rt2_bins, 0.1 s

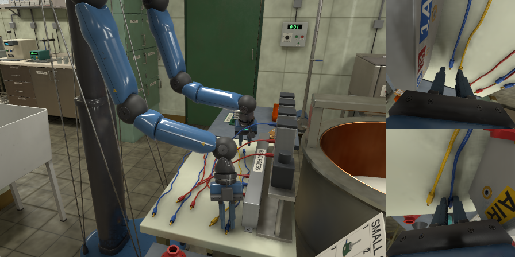R 531 -292 17, 16 -35 -92, 95 29 5, 17. L 498 219 57, -4 38 -93, -97 -23 -5, 27. Base. Camera 645 -945 584, -30 88 -37, 95 32 0

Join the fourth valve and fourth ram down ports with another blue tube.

0 128 128 128 128 128 128 209 128 128 123 128 128 128 195 128 128 128
